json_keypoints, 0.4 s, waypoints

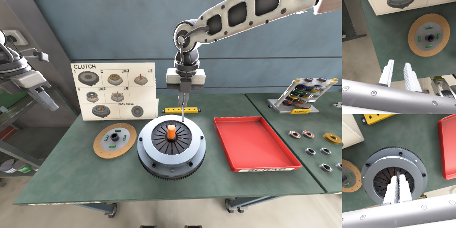R 447 -43 220, 0 0 -100, -6 -100 0, 5. L 419 419 232, 0 0 -100, -34 -94 0, 24. Base. Head 0 45. Camera 121 0 491, 71 0 -71, 0 -100 0
{"right": {"points": [447.1, -43.2, 339.9, 447.4, -30.4, 220.0, 445.9, -55.7, 219.9]}, "left": {"points": [419.6, 419.6, 352.4, 411.6, 398.8, 232.5, 426.6, 439.8, 232.3]}, "base": [0.0, 0.0, 0.000], "head": [0.001, 0.786]}

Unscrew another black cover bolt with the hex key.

{"right": {"points": [476.1, -53.5, 320.4, 482.9, -46.7, 200.4, 468.6, -61.2, 200.5]}, "left": {"points": [419.6, 419.6, 352.6, 411.6, 398.8, 232.6, 426.6, 439.9, 232.5]}, "base": [0.0, 0.1, 0.000]}
